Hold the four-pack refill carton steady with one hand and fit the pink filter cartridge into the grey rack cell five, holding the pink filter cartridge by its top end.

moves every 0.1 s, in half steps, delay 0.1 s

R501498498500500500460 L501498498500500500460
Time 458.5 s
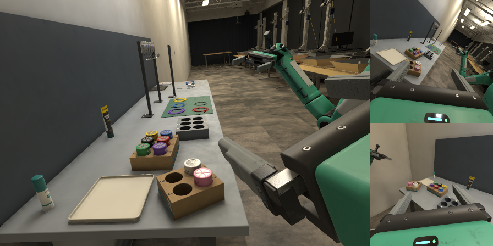C519 R556523462421510440439479577110e643585450 L521518298479514597591467524110e589582227

R495498488500504497460 L498502506497502500460
R485500469499510492462 L490508518495504503460
R472502447499516483500 L480514530490508505478
R460504429498520477500 L472518542485510505500
R455504420499522473500e501492511 L466522552482512506500
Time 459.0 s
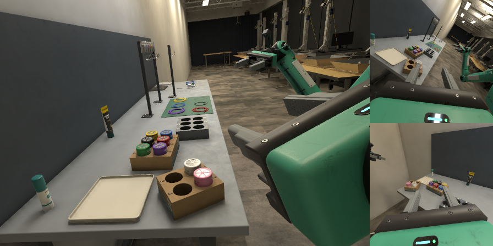C519 R551523454417517447445484582060e644586449 L518520303483519597593470522056e585581228

R455504414498524472500e490486518 L464526558481514507500
R455504414498526472500e478478529 L461528561479514509500
R455504414499526473500e463468537 L459528560479514509500
R455504414499526473500e445460543 L459526560479514509500
R456504413498526472500e423452542 L459526560479514509500
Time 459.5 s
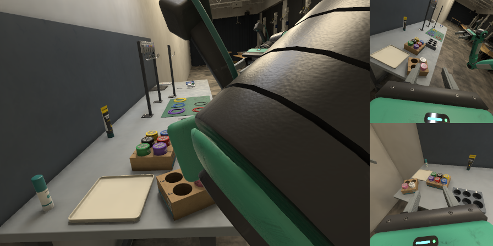C519 R539525431414539466463497593060e640581455 L506528319494536593597480514056e571572235

R458504414498526472500e401448534 L461528559479514509500
R458504417498526472500e381448517 L459528557479514509500
R458504414498526472500e363452494 L459528557479514509500
R458504414498524472500e361442487 L462530557479514509500
R459504413498524472500e370424489 L462534557479512509500
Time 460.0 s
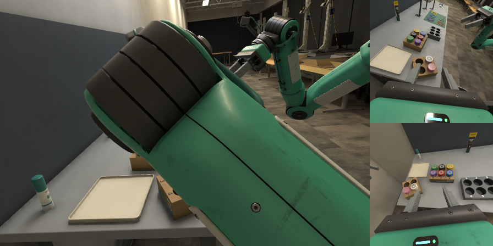C519 R527527408421560486487506599060e613568460 L495536336503553585599489503056e558561247

R460504414498526472500e378414483 L465534557479512509500
R460504414498526472500e383414468 L466536555479514509500
R460506414498524472500e390418456 L465540554479514509500
R460512414498524472500e401420450 L466544552479514509500
R460514414498524472500e410422442 L469546552479514509500
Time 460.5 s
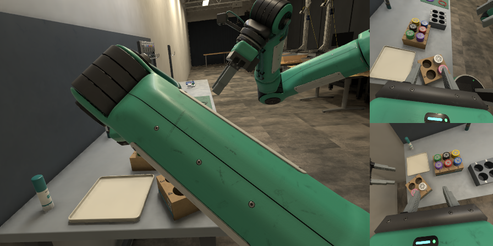C519 R516529385438579502512507599060e580546453 L484547351510569572599495491056e549549261

R460520414496524471500e421426438 L474550549481514510500
R462526415495526472500e433430437 L477556546481514510500
R464538422496524473500e446438443 L483558538482512509500
R469550432496522473500e458444451 L490556531484508507500
R478554452497518482500e473458467 L496548520490504505500
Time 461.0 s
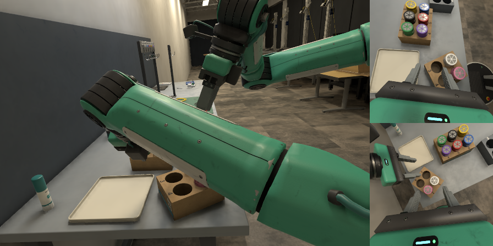C519 R506538364463592513536502593060e560527437 L477562363513581557598499479056e545537279

R485550474496508492500e489474488 L501534514
R493534489497502497500e499490502 L503520505499500502500
R500514497 L505506504
L503500500
R503498497500498500500
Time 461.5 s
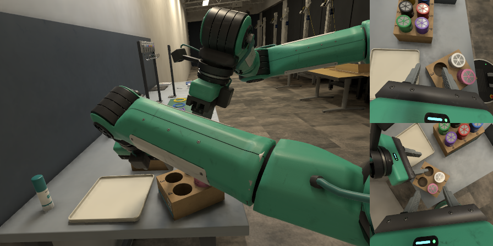C519 R503547359470594514543500590060e557520433 L476569366513583554597500477056e546537284

hold
hold
hold
L504496498
R504496498 L505494497
hold
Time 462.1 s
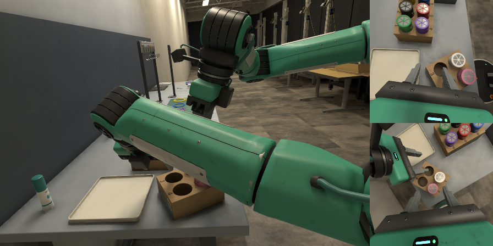C519 R503547359470594514542500591060e557520433 L476569366513583554597500478056e546537284

hold
R503498497 L504498498
hold
R503500497 L503500500
R501512498e500492503 L505512510
R503530500e504488511 L506528521
R503546500e503502505 L505540515
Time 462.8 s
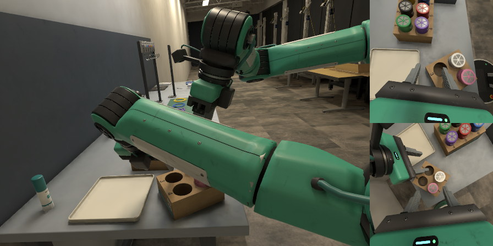C519 R503548358470594514542500591060e557519433 L477570367513583554597500478056e546537285

R504556498 L503544505
R503558497 L503540500
R503552497 L504528498
R503542500 L503516497
R503532500 L503506497500500500465
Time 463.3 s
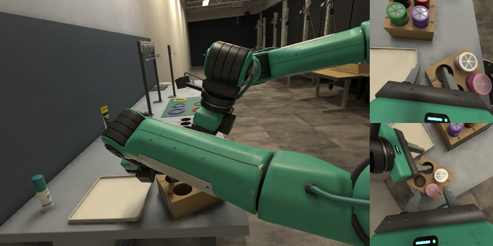C519 R503562358470594514542500591060e558524435 L477580369513583554597500477056e548540288

R501526498 L504502498
R503522497
R503512497 L503502497
hold
hold
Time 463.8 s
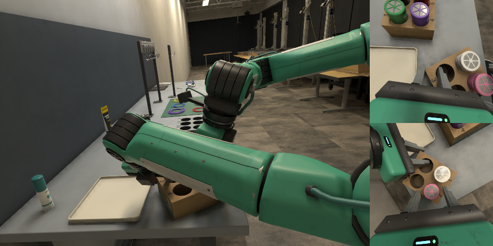C519 R503570358470594514542500591060e559527435 L477582369513583554597500477031e548540288

R500512500
R498524499
R500528497
R501524498
R501516498
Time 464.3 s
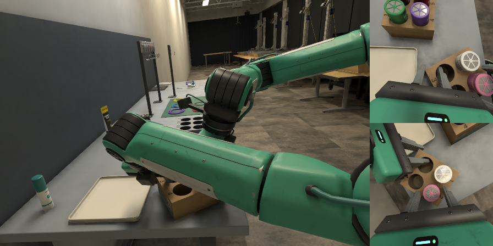C519 R503573358470594514542500591060e560529434 L477582369513583554597500477031e548540288

R501506498
R501500498
R503498500500500500460
R501498498500500500460
R501498498500500500460
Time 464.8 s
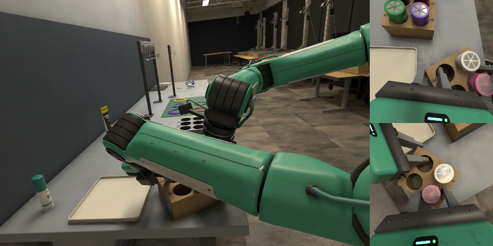C519 R503576358470594514542500591056e560530435 L477582369513583554597500477031e548540288

R501500498500500500490
R501500498500500500490
R501500498500500500490
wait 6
R501476498
R501452498
R501432498
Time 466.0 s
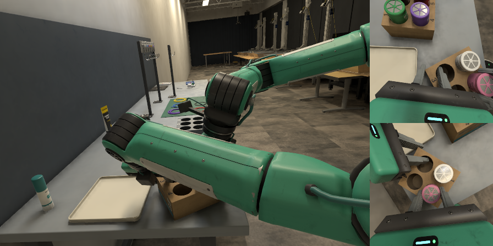C519 R503574358470594514542500591044e560530434 L477582369514583554597499477031e548540288

R502420501
R503414515
R503424539
R504448572500502500500
R505474596
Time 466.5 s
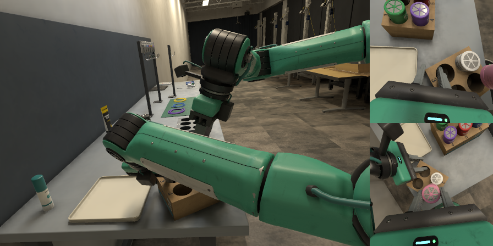C519 R503554364470594514542500591044e560521438 L477582369513583554597500477031e548540288

R507490606500502500500
R507498609
R507498609502504501500
R507498609
R509498607
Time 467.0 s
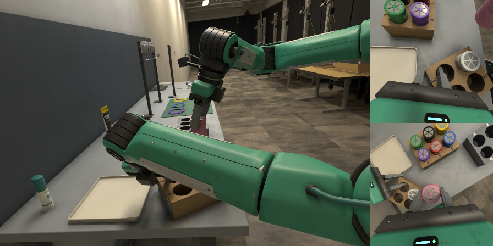C519 R504552393469594515544500590044e573519457 L477582369513583554597500477031e548540288

R507498606500502500500
R506496607500504500500e559488548
R507496609e560488543
R507496609503502500500e559490539
R509498607e557492535
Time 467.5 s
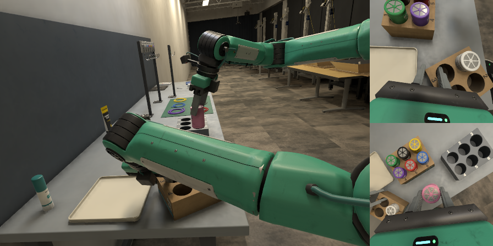C519 R505552423470594515546500589044e591517472 L477582369513583554597500477031e548540288

R507498606500504500500e555494531
R507496609e547494525
R507496609e543494521
R507498606502502501500e540494518
R507510600502504501500e535498514
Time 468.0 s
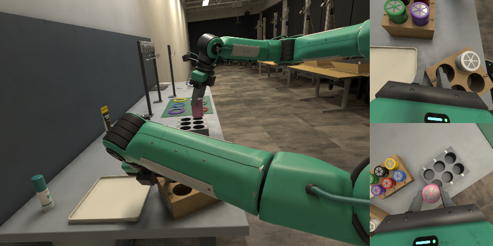C519 R505553453471594516548500588044e605514481 L477582369513583554597500477031e548540288

R507524587e528500511
R505536556
R504538527
R502524507
R503508500
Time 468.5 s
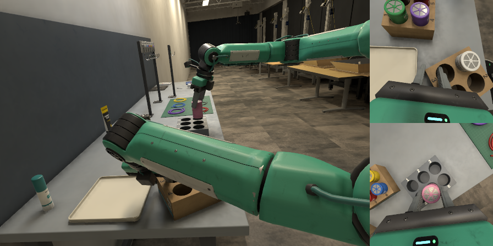C519 R506561469471594516549500587044e613515484 L477582369513583554597500477031e548540288

R503498497
hold
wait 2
R500496497
hold
hold
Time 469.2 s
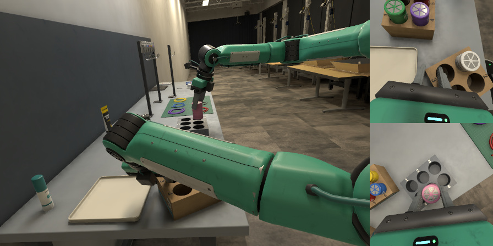C519 R506561469471594516549500587044e613515484 L477582369513583554597500477031e548540288

hold
R501508496
R500522494
R500528497
R501526498
R503526497
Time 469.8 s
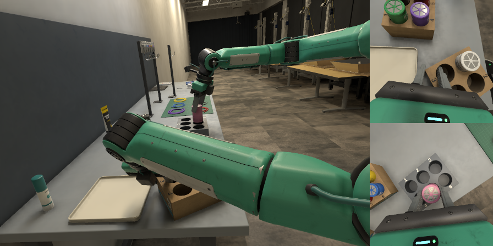C519 R505566469471594516549500587044e612516484 L477582369513583554597500477031e548540288

R501526496
R500526497
R501528498
R501526498
R503522497
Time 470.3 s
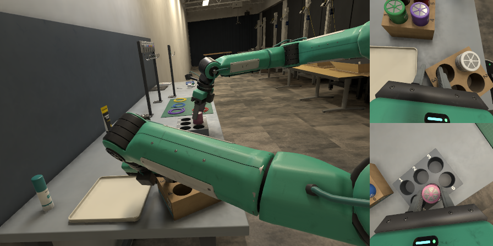C519 R505574469471594516549500587044e612518483 L477582369513583554597500477031e548540288

R503512497
hold
hold
R501504498500500500522 L503502497500500500510
L503502497500500500508
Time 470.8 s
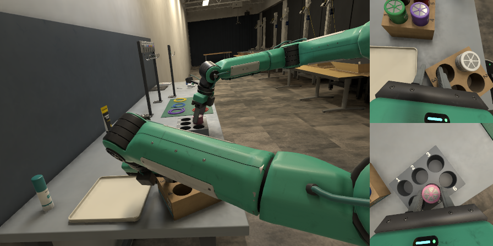C519 R505576469470594516549500587044e612519483 L477582369513583554597500477032e548540288

hold
hold
R504486498 L504488498
R503470497 L504480498
R503454497 L503466497
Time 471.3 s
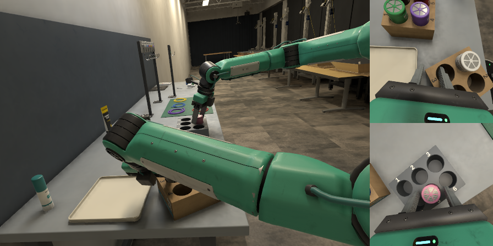C519 R505576469471594516549500587066e613519483 L477581369513583554597500477039e548540288

R503438497 L503452497
R508426494 L501436490
R516418490 L498420475
R522422487 L492418457
R524430484 L488428443
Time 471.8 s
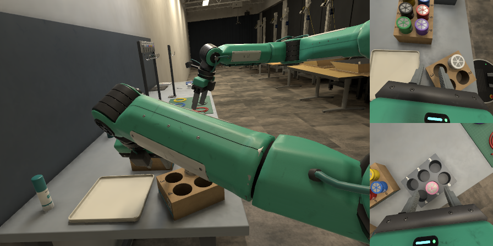C519 R507558468470594516549500587066e614515484 L476566366512583554597500477039e546536284

R523444483 L488446443e494486474
R519460487 L490460453
R512474495 L496476471
R505488497 L500488487
R503496497
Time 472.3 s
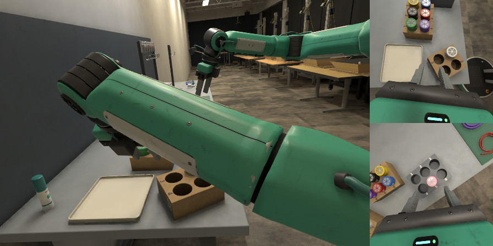C519 R512547465470594517549500587066e616512485 L473555355513583554597500477039e543532276

hold
hold
hold
hold
hold
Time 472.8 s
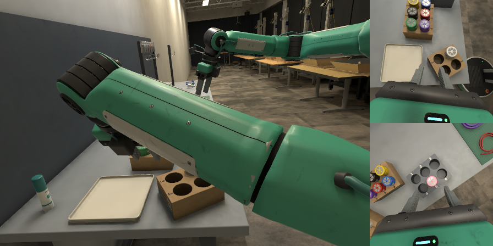C519 R512547465470594517549500587066e616512485 L473555355513583554597500477039e543532276

hold
hold
hold
hold
hold
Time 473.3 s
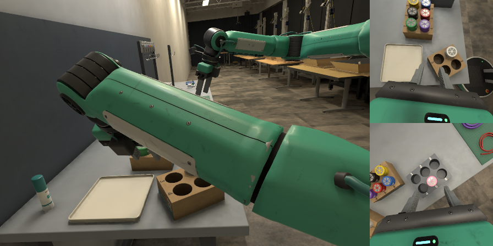C519 R512547465471594517549500587066e616512485 L473555355513583554597500477039e543532276

done
